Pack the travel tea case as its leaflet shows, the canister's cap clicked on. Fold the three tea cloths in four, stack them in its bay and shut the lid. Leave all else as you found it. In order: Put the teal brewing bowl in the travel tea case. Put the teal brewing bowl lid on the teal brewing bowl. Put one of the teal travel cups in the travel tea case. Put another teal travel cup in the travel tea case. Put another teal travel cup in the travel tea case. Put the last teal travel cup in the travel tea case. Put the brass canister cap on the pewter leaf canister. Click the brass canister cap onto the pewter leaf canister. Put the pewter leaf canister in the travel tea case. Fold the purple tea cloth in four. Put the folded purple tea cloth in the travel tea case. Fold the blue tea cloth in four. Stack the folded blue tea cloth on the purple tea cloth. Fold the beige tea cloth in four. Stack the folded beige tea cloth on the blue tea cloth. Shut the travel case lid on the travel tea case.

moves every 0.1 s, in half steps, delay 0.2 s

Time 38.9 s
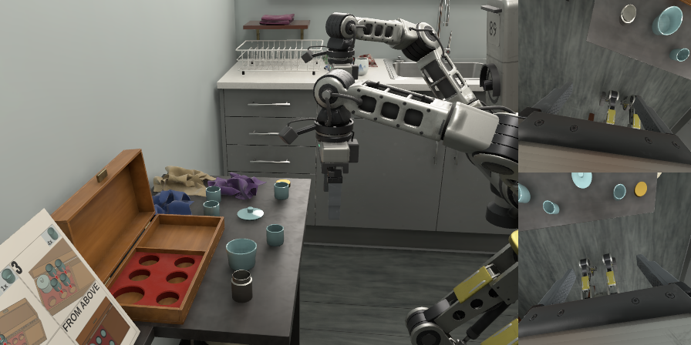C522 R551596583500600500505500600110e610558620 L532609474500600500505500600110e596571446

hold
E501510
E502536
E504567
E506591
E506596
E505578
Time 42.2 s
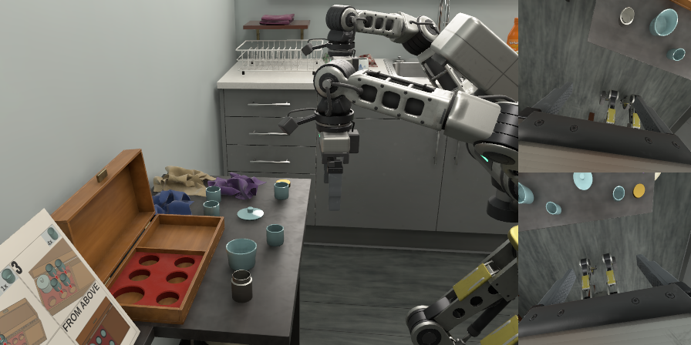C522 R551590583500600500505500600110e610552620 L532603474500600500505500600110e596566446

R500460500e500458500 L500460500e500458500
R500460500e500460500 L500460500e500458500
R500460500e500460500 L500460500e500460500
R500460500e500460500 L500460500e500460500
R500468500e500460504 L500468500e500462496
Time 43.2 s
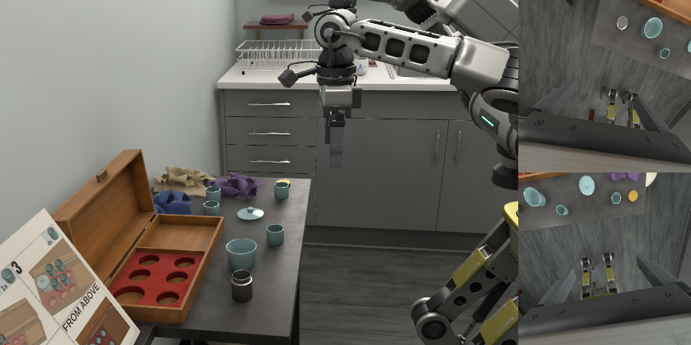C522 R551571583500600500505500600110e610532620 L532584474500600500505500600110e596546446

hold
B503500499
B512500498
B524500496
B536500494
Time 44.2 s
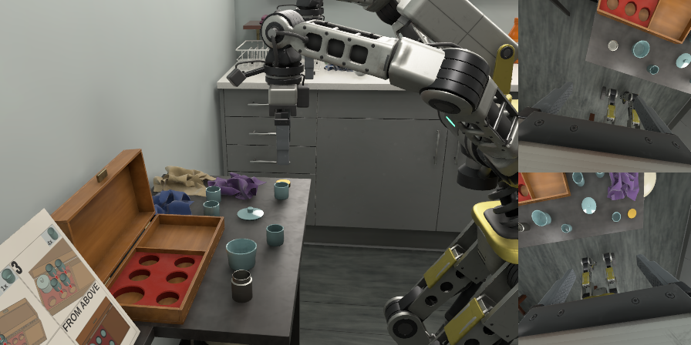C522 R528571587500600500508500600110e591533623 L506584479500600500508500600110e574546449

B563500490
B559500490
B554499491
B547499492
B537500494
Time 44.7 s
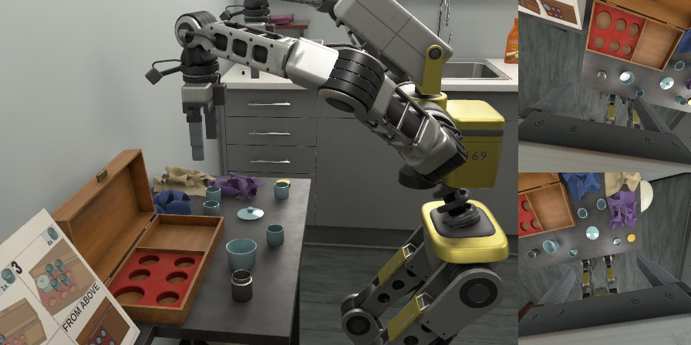C522 R496571595500600500512500599110e561533628 L470584487500600500512500599110e536546454

B526500496
B514500498
hold
hold
hold
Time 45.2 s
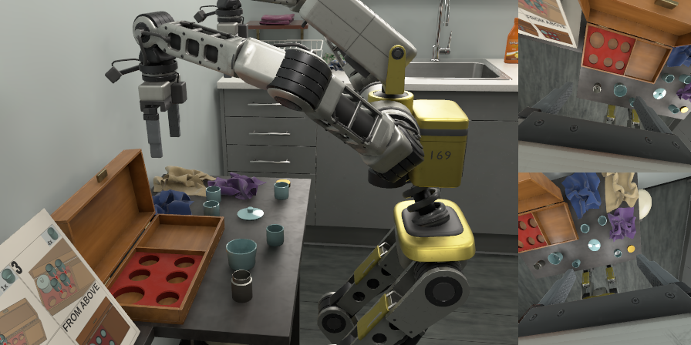C522 R481571599500600500514500599110e544533631 L453584491500600500514500599110e516546458

hold
hold
hold
hold
L507510505
L516522510500500500497
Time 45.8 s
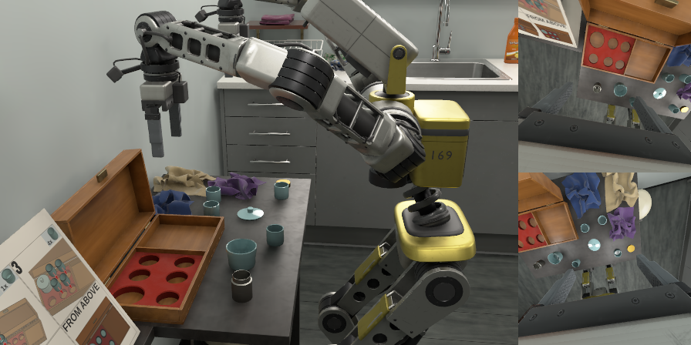C522 R482571599500600500514500599110e544533631 L454584491500600500514500599110e516546458

L527538518
L536552527
L543562532
L547566534500500500496
L549566534
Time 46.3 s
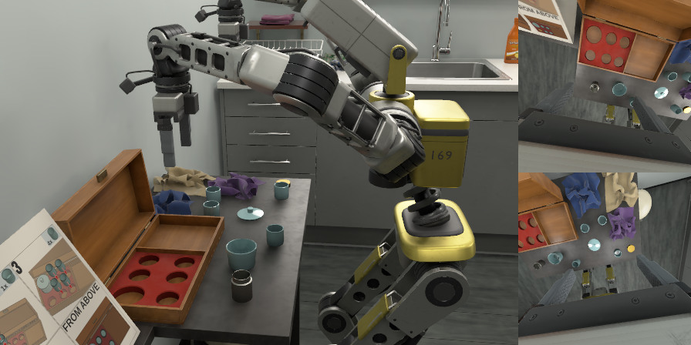C522 R482571599500600500514500599110e544533631 L461594496500600500514500599107e518549452

L549566534
L547568534e492526485
L547568534502500500495e488528488
L549568534
L549568534
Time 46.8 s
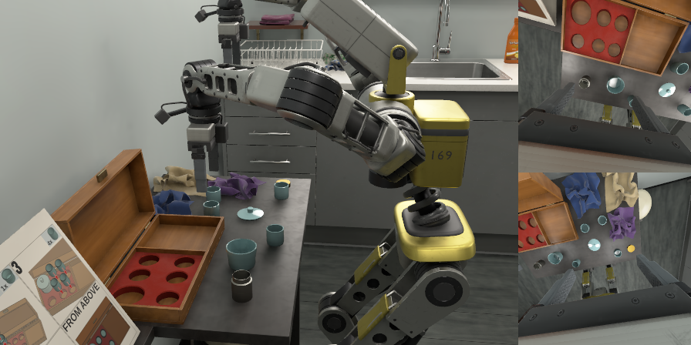C522 R482571599500600500514500599110e544533631 L473610505499600499514501599103e518553449

L545568532500500498500
L538566529
L527566520
L516566510500500500497
L506564503500500500497e478536503
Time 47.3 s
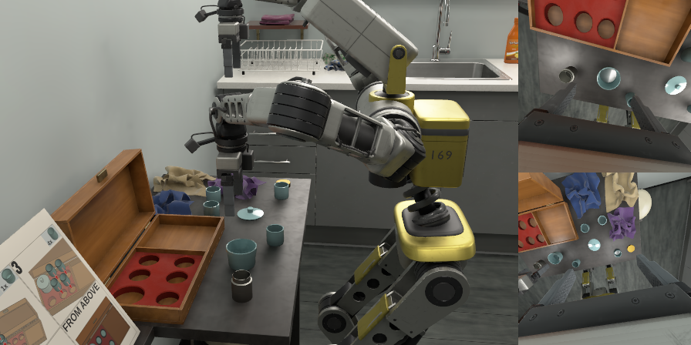C522 R482571599500600500514500599110e544533631 L486631514500600500513500599098e513558450

L502560502500500500497
L500546500
L500530500
L500514500
hold
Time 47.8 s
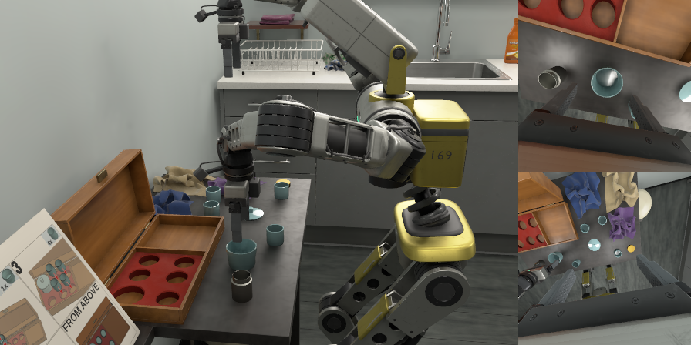C522 R482571599500600500514500599110e544533631 L487646515500600500513500599095e508565451

hold
L500506502
L501516504500500500496
L503530504e490522501
L503540504e488534498
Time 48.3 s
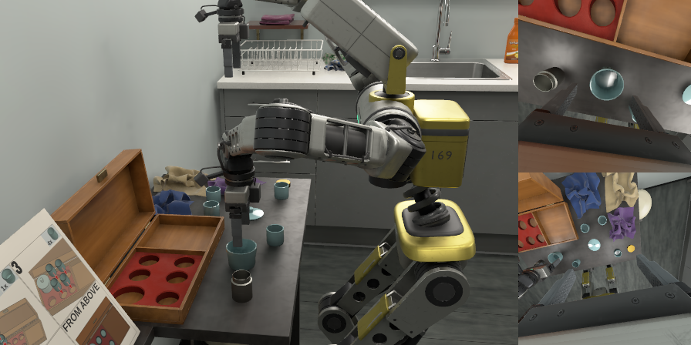C522 R482571599500600500514500599110e544533631 L487649515500600500513500599092e507566452

L502542502
L500540502
L500530500
L500518500
hold
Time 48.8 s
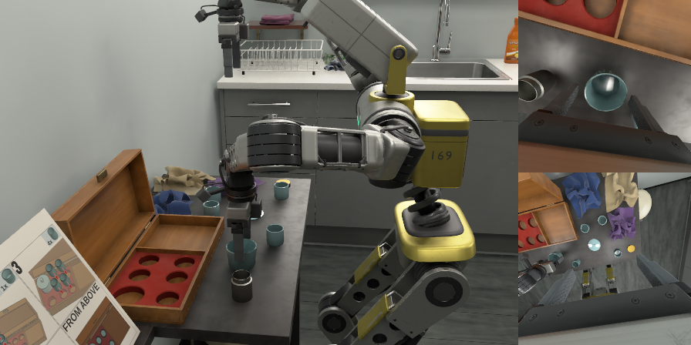C522 R482571599500600500514500599110e544533631 L488658516500600500513500599091e505572453

hold
L500500500500500500495
hold
L500500500500500500495
hold
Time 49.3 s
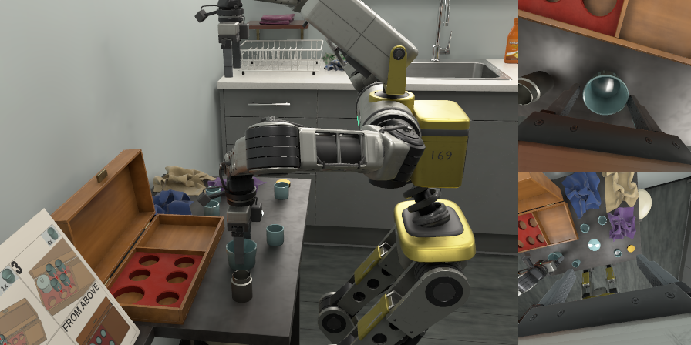C522 R482571599500600500514500599110e544533631 L488660516500600500513500599086e504574453

L500500500500500500495
hold
L500500500500500500495
hold
L500500500500500500495
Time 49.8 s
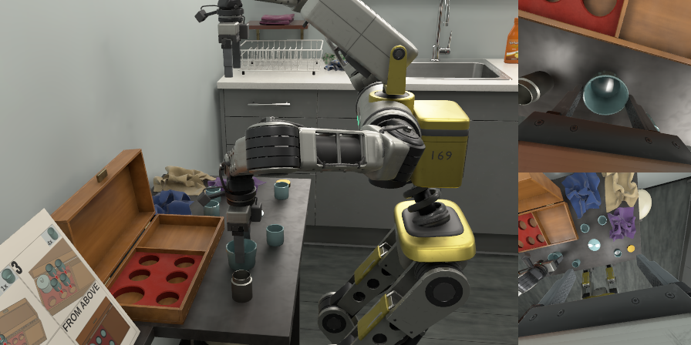C522 R482571599500600500514500599110e544533631 L487660516500600500513500599071e504574453

hold
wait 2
L500492500500500500495
L500482500
L500464500
L500450500
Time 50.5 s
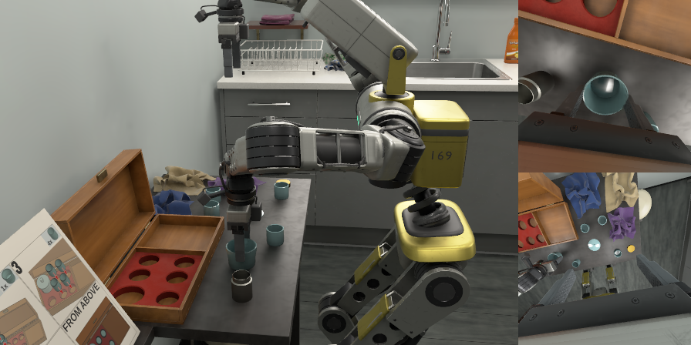C522 R482571599500600500514500599110e544533631 L487659516500600500513500599069e504573453

L493446495
L482452488
L464466477
L447480467e510496486
L436490460e507502489
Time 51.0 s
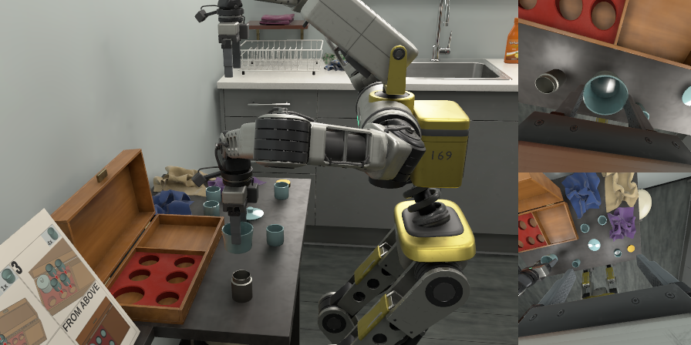C522 R482571599500600500514500599110e544533631 L484646513500600500513500599069e508569449

L431496457e503510492
L429500457e499510496
L429500457e496506503
L427502458
L427502456
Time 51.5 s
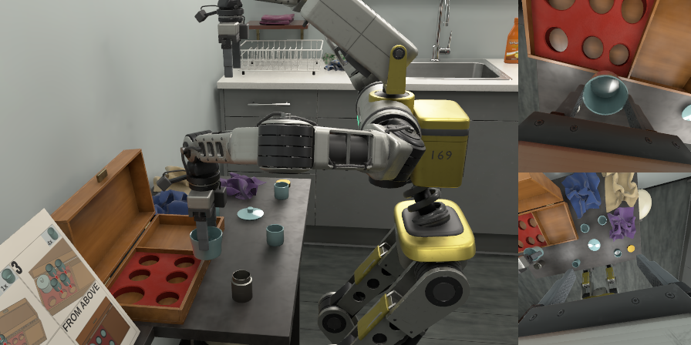C522 R482571599500600500514500599110e544533631 L467645503500600500513500599069e509570447

L427500456
L429500455
L427500458
L427502458
L432504459
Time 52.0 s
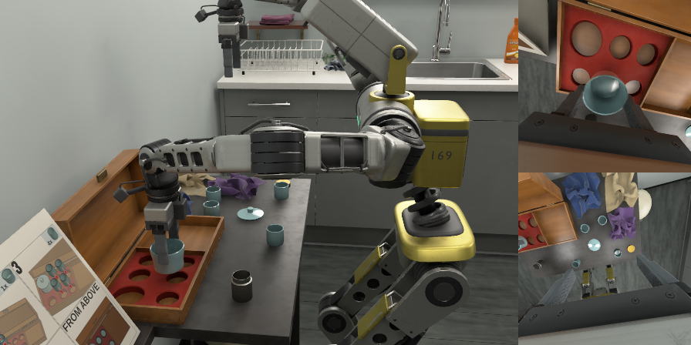C522 R482571599500600500514500599110e544533631 L447645491500600500513500599069e506574450

L438506464
L453514470
L467520478e484514527
L480518489
L489512495
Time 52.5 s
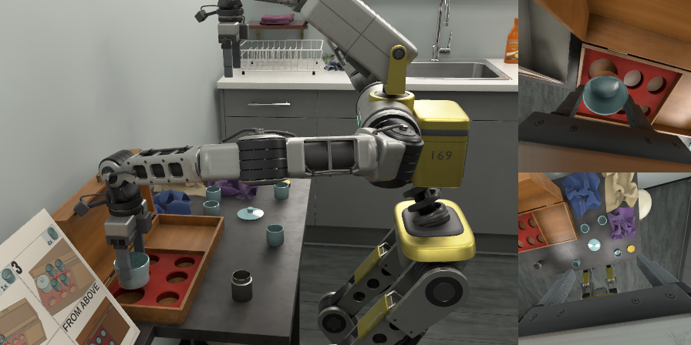C522 R482571599500600500513500599110e544533631 L431648481501600500513500599069e499581460

L496508499
hold
hold
hold
hold
L500502500
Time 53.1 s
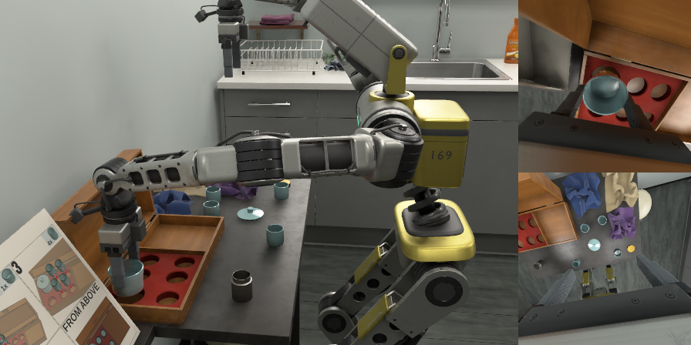C522 R482571599500600500514500599110e544533631 L430650480500600500513500599069e498582461

L498506498
L498512498
L498516500
L498518500
L500520500
L500518500
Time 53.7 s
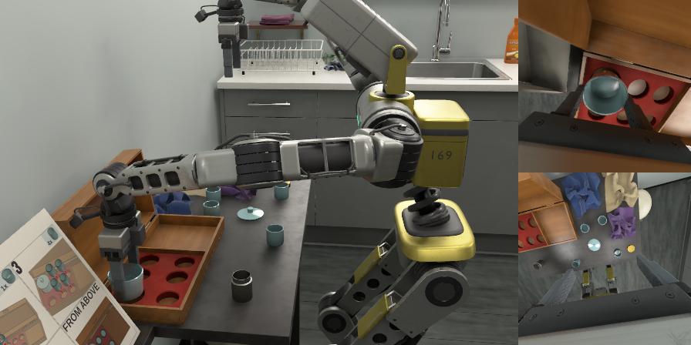C522 R482571599500600500514500599110e544533631 L429654480500600500513500599069e497584462

L500518500
L500514500
L500510500
hold
hold
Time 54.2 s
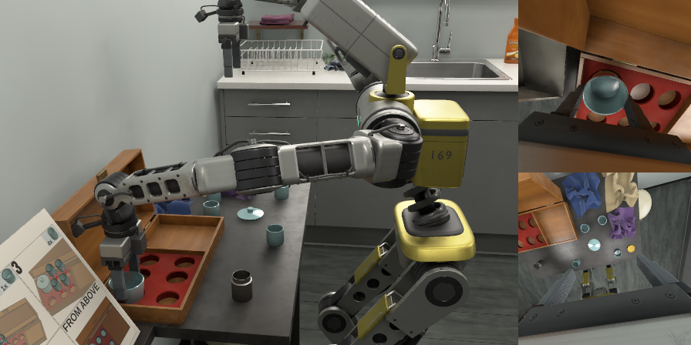C522 R482571599500600500514500599110e544533631 L429658480500600500513500599069e497586462

hold
L500500500500500500514
hold
hold
hold
hold
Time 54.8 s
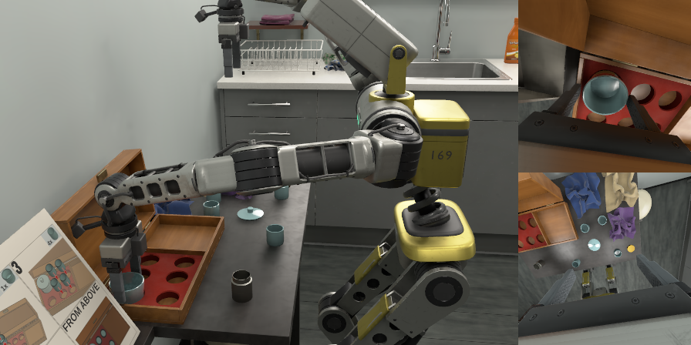C522 R482571599500600500514500599110e544533631 L429658480500600500513500599083e497586462

hold
L500490500
L500480500
L502464502
L505454507500502500497
L515456522500504500500
L526470539500506500495e509470491
L538484557500510500496e509472491
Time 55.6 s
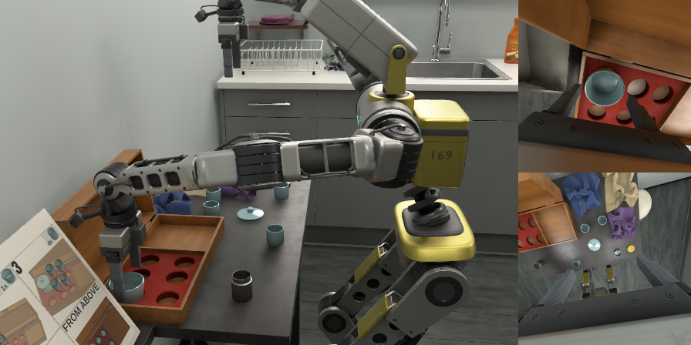C522 R482571599500600500514500599110e544533631 L430650481500600500514500599080e498581460

L546492570500512500494e505478495
L549496576502514500500e502480502
L551498576502514498496
L549498576500512498500
L547498574500512500496
